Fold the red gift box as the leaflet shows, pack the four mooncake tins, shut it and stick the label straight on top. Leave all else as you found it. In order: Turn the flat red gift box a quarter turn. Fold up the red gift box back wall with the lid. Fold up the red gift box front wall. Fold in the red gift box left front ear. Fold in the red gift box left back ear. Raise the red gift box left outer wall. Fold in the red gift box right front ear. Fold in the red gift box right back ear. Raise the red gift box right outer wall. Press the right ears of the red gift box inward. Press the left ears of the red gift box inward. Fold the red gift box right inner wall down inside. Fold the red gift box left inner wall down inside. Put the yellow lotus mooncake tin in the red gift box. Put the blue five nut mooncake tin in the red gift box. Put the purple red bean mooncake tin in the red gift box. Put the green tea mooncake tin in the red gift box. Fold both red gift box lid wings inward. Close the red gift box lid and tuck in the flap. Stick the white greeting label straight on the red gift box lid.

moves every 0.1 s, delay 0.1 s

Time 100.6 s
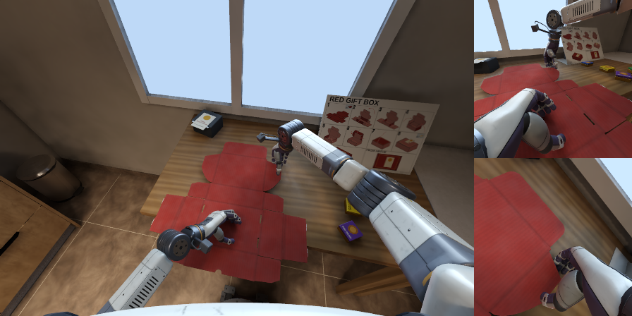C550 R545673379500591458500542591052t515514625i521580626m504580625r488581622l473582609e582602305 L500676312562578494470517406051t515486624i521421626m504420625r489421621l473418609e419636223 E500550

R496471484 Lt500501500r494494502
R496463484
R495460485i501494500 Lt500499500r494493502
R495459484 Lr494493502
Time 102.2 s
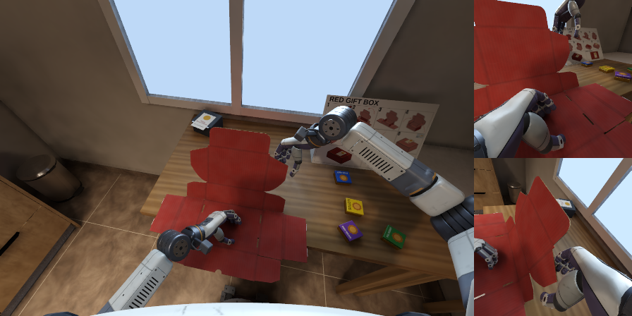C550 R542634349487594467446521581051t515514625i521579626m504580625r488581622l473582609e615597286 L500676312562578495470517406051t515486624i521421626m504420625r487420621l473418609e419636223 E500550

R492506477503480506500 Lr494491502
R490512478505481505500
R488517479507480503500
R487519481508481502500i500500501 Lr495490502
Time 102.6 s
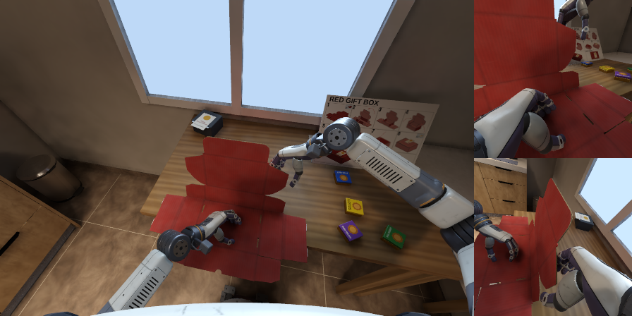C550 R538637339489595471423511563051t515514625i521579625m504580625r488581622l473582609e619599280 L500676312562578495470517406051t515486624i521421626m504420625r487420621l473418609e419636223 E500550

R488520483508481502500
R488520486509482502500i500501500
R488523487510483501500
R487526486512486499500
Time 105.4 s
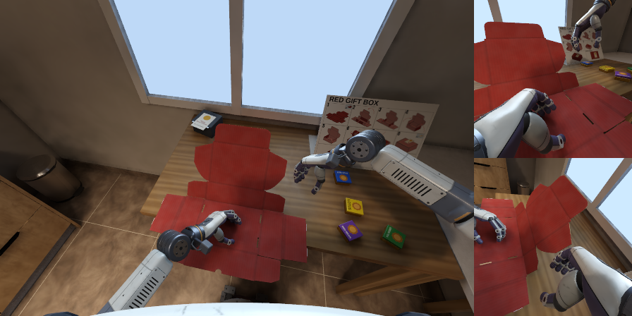C550 R559644340490595469442520579051t515513625i521579625m504580625r488580622l473583609e628593271 L500676312562578495470517406051t515486624i521421626m504420625r487419621l473418609e419636224 E500550

hold
hold
R479507494503493500500 L499496500r494491502
R458511486506486499500 L497484499497502501500
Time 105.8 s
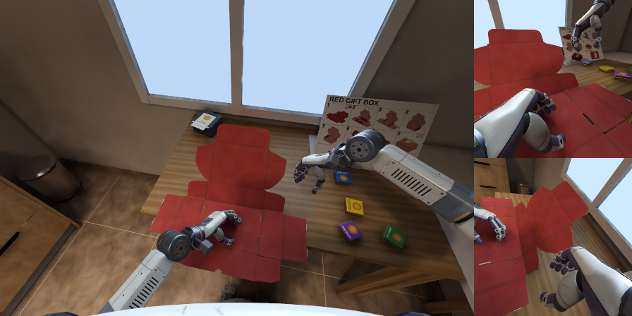C550 R559643340491595469441520578051t515513625i521579625m504580625r488580622l473583609e628593271 L500676312562578494470517406051t515486624i521421626m504420625r487419622l473418609e419636223 E500550

R442514479508482498500 L492482493501507503500r495494501
R441512478509482498500 L485488485505513506500r503504499e471489504
R441512476509482498500 L480496478508517508500r505507499
R443512476509482499500 L480498478509518509500r505508498
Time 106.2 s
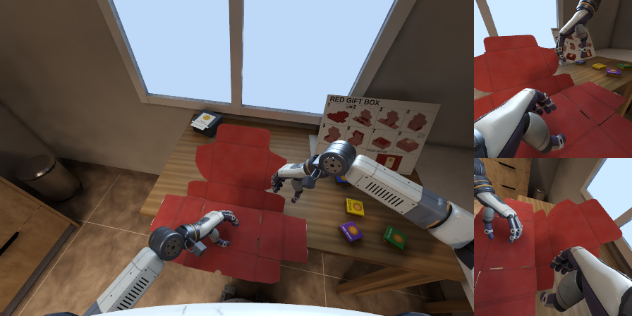C550 R539648331499598478425514565051t515513625i521579625m504580625r488580622l473583609e622600273 L496671307557582490459517410050t515486624i521421626m504420625r483413623l473418609e414634222 E500550

R443512477509481499500 L481499479509518509500r503505499
R444514479509482499500 L481499480509518508500
R446518480508483499500 L481500478509517507500
R451525482507485499500 L480500477510517506500
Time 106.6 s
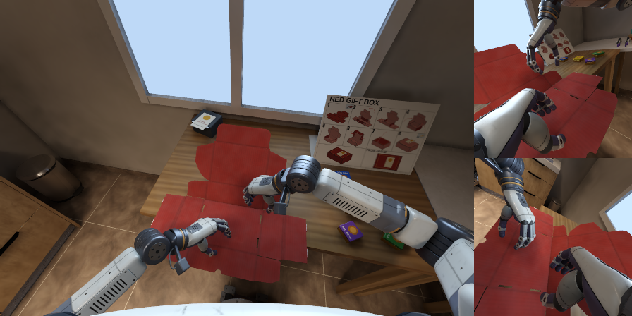C550 R518653323505599491412509546051t515513625i521579625m504580625r488580622l473583609e611608279 L488670299544589489437522425050t515486624i521421626m504420625r488420622l473418609e399626225 E500550

R466539486505489499500 L480500476513516505500
R483550493503494499500 L480500477515515502500
R497546498 L481501478516513498500
R501535500 L482502480515511495500e470467501
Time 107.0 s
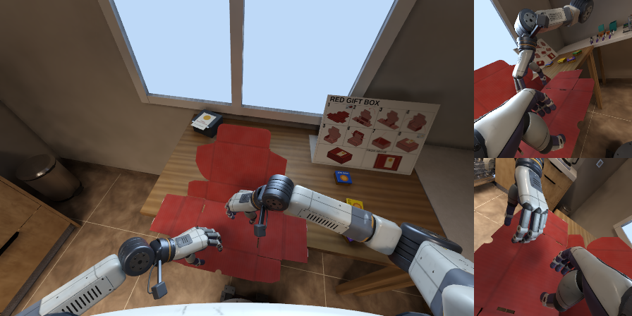C550 R506670319507600497407508535051t515513625i521579625m504580625r488580622l473583609e600618279 L479670290539592498422532447050t515486624i521421626m504420625r488420622l473418609e383612227 E500550

R501523500 L483503483515509494500e483477491
R500518500 L486503485514507493500e499492474
R500514500 L488504486514506492500e512503461
L489509486514506491500
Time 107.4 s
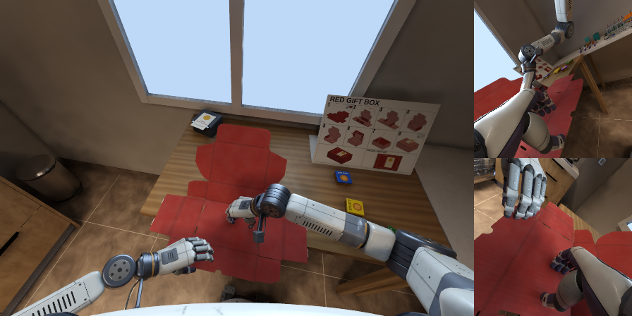C550 R506677319506600498407507535050t515513625i521578625m504579625r488580622l473583609e599619277 L474671285545589509420545460050t515486624i521421626m504420625r488420622l473418609e379606223 E500550

Ri501503501 L491516491514506492500
L499524501509504495500
Ri501504501m500502501 L506525511
L508516520
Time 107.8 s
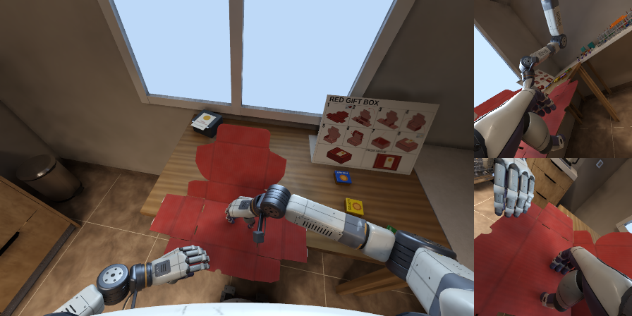C550 R505677320505600499407505535050t515513625i521577625m504579625r488580622l473583609e599620278 L472677283554582519423557473050t515486624i521421626m504420625r488420622l473418609e388612210 E500550

R502508499499500498500i501505501 L506502522500500500500
Ri501506501 L503486515
L501476507t499499500e486490508
Ri501507501m500503501 L501470506e481485509
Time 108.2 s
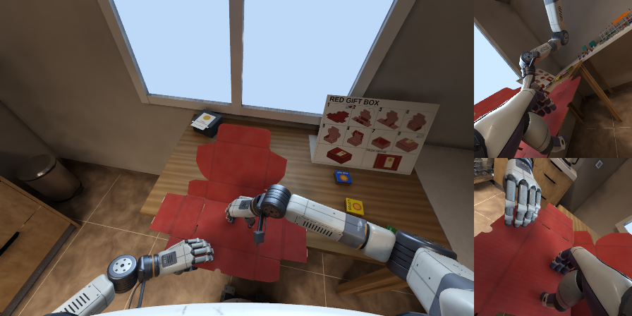C550 R506677320505600499407505535050t515513625i521577625m504579625r488580622l473583609e599620277 L474677289554582519423557473054t518490624i521421626m504420625r488420622l473418609e391617214 E500550

L502470510500500501500t497495500e481486513
Ri501508501 L503471515500500502500t496494500e482487520
L505473519499500504500t496493500e482488528
L506477523498501505500t496492500e483489536
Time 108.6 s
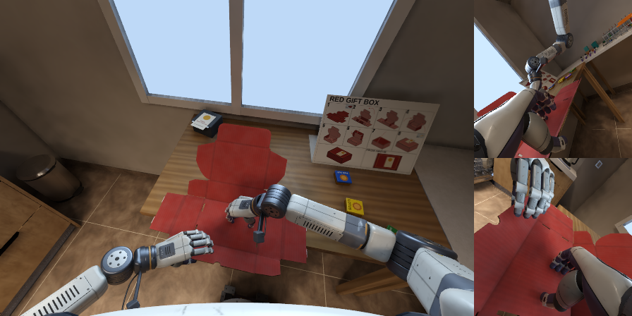C550 R506677320505600499407505535051t515513625i521578625m504580625r488580622l473583609e599620277 L475667292553583519422556472055t517490624i521421626m504420625r488420622l473418609e384612218 E500550

Ri501508500 L507480526498501506500t496492500
L508485529498500506500
L508491531498500507500t497492499
Ri501508500 L508497532498500507500
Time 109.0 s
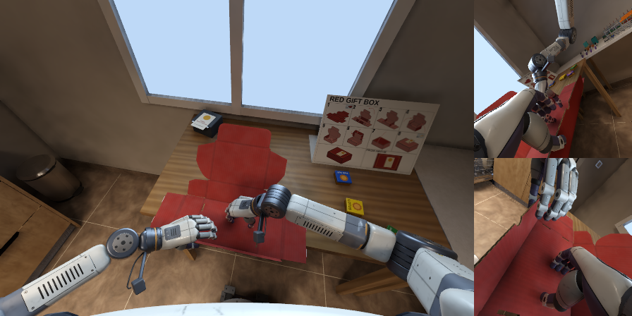C550 R506677320505600499407505535051t515513625i521579625m504581625r488580622l473583609e599620277 L477661301546587516418549471052t515488625i521421626m504420625r488420622l473418609e379609232 E500550

L507502533498500507500
Rm500500501 L507507531498499506500t496493499
L506508523499500504500
L501501503500500500500
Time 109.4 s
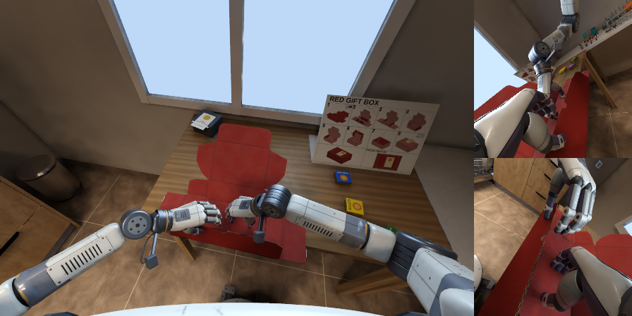C550 R506677321505600499407505535052t515513625i521581625m504581625r488580622l473583609e599620277 L480662312538592513414540469050t516485624i521421626m504420625r488420622l473418609e382612244 E500550

Ri501506501 L494494483502500496500
L488492470503500493500
L485497468503500492500t498498500
L481503471503500492500t498500500
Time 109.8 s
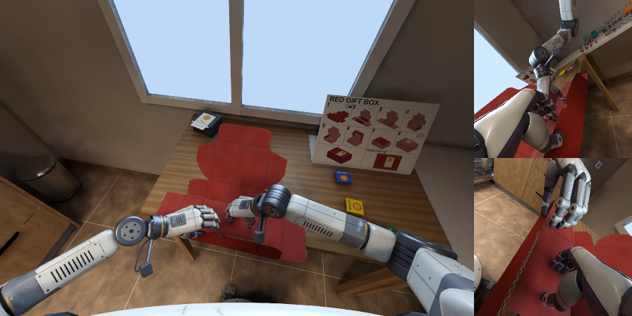C550 R505677320504600499407504535053t515513625i521581626m504581626r488580622l473583609e599620277 L477660305543589515416545471045t513481624i521421626m504420625r488420622l473418609e380610240 E500550

Ri501505500m500499500 L478509474502500493500t499502500
Ri501504500 L474513477502500494500t500503500
L476514482502500496500t502504500
L484509490t503504501
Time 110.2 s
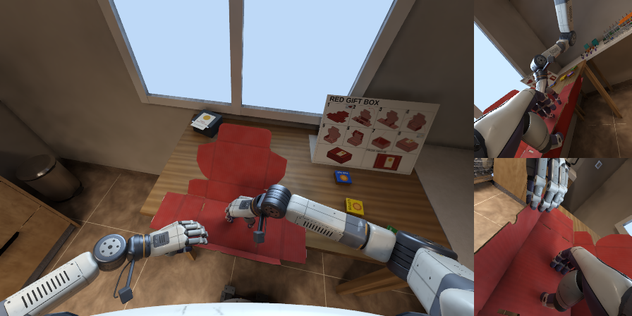C550 R505677320504600499407504535052t515513625i521581625m504581625r488580622l473583609e599620277 L469663295550584518420554472047t512483624i521421626m504420625r488420622l473418609e378606225 E500550

hold
Ri501504501 Lt501502500
Ri501503501m501499501
hold
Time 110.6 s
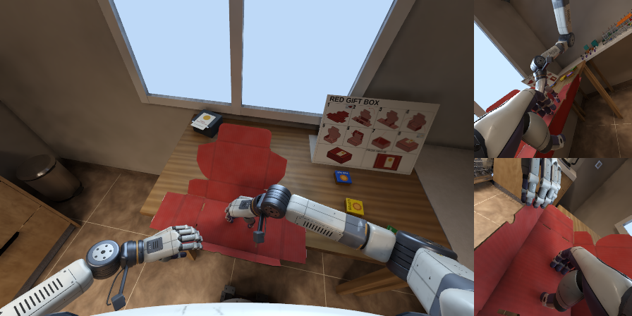C550 R505677320504600499407504535052t515513625i521581625m504580625r488580622l473583609e599620277 L466665294551584519421555472050t515486625i521421626m504420625r488420622l473418609e379606220 E500550

Rm501498500 L499502502497497503500
Ri500503500 L497504505493493508500
L496505507492490511500
L495504508493490511500
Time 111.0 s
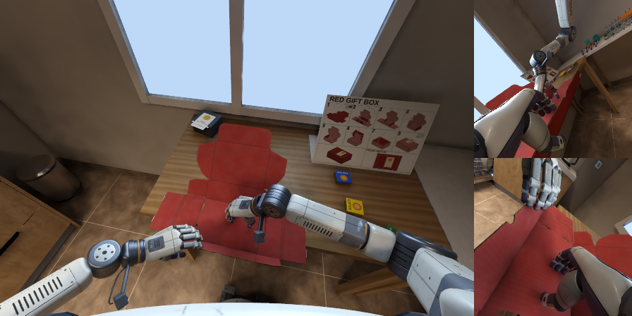C550 R505677320504600499407504535051t515513625i521581625m505579625r488580622l473583609e599620277 L465666295543589516419545463051t515486624i521421626m504420625r488420622l473418609e375602226 E500550

L496503507494491510500
Rm500501500 L497502506494493508500
Ri501502501 L497502506493492508500
L496504506493491509500
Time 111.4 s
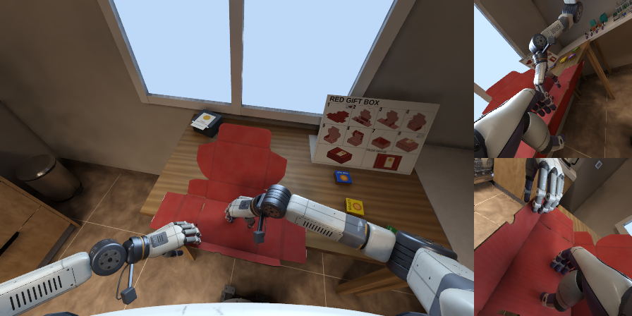C550 R505677320504600499407504535051t515513625i521581625m505579625r488580622l473583609e599620277 L464668297530594513419532452051t515486624i521421626m504420625r488420622l473418609e371597234 E500550

L494505508492489512500
L493506509491488514500
Ri501502500 L492507511490487514500
L491507510491486514500
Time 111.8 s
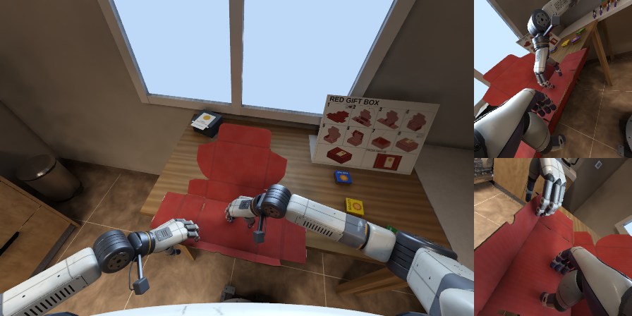C550 R505677320504600499407504535052t515513625i521581626m505579625r488580622l473583609e599620277 L461670300513599505423513437051t515487624i521421626m504420625r488420622l473418609e378607227 E500550

Ri501501500 L489507511491487514500
L487506511491487514500
Rm499501500 L481501515493491511500
L476496517496495507500
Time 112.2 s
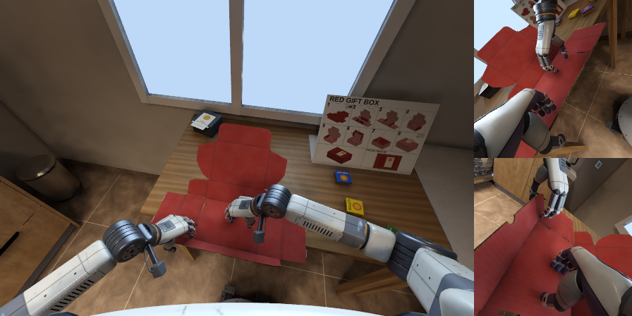C550 R505677320504600499407504535052t515513625i521581625m505579625r488580622l473583609e599620277 L456672303497600495434494425051t515487624i521421626m504420625r488420622l473418609e384614228 E500550

L482490523498498503500
Ri501500501 L494487528
L510484530
L518484527
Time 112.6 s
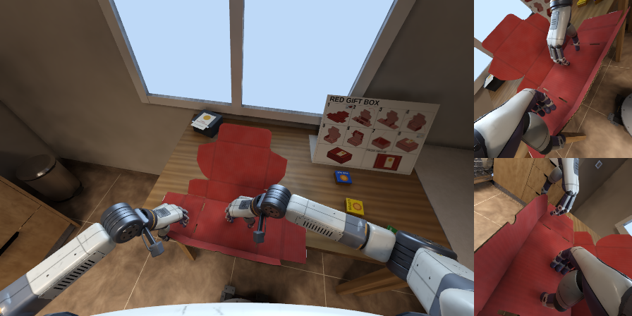C550 R505677320504600499407504535052t515513625i521580625m504580625r488580622l473583609e599620277 L451668311493599492436490424051t515487624i521421626m504420625r488420622l473418609e384614234 E500550

L526486522500498500500t500499500
L531490515500494500500
L535495508500491500500t501498501
L537499501500489500500
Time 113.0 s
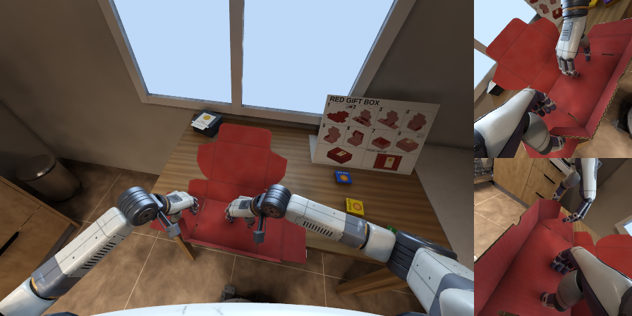C550 R505677320504600499407504535052t515513625i521580626m504580625r488580622l473583609e599620277 L461663319494599492440490421052t514488624i521421626m504420625r488420622l473418609e392621244 E500550

Ri502501500 L535503493500489500500t502497501
L532508487500489500500t502497500
L526513482500491500500
L520516480500493500500
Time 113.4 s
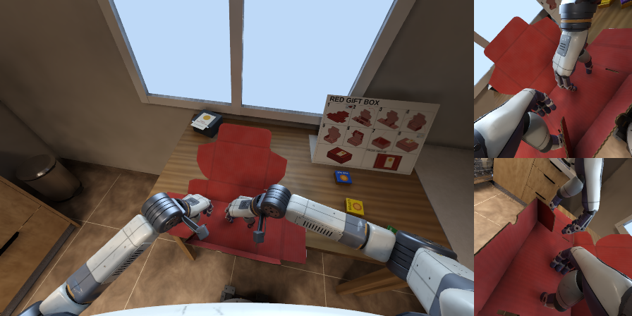C550 R505677320504600499407504535052t515513625i521580625m504580625r488580622l473583609e599620277 L473665316495599491452490413050t514485625i521421626m504420625r488420622l473418609e404630244 E500550

R503508497i501500501 L514517480500496500500
L510516482
Rm501499501 L500502495t502501500
L491484510500502500500
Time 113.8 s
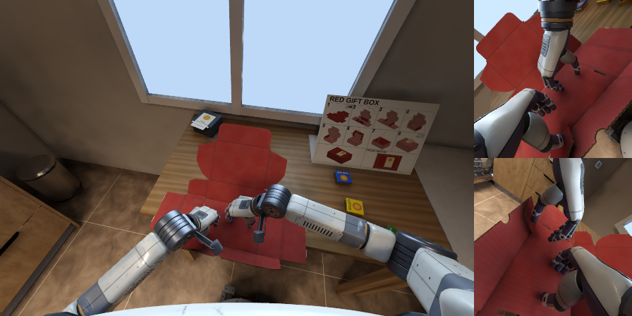C550 R505677320504600499407504536052t515513625i521580625m504580625r488580622l473583609e599620277 L479670309495599491456490411048t515484625i521421626m504420625r488420622l473418609e409633237 E500550

Ri501499500 L485470523500503500500t501502500
L483467527500504500500t500502499
Ri500499500m500500499 L480470530501502499500t499502500
L477474533503501497500t499501500
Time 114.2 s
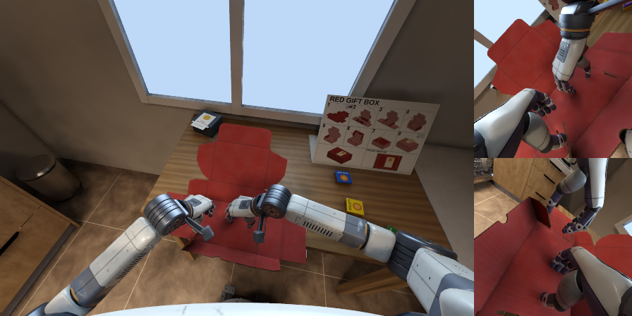C550 R505677320504600499407504536051t515513625i522580625m504579625r488580622l473583609e599620277 L473660316495599491453490412050t516486624i521421626m504420625r488420622l473418609e406631243 E500550

L482484525503500497500
L491493513502500498500
Rm500500501
hold
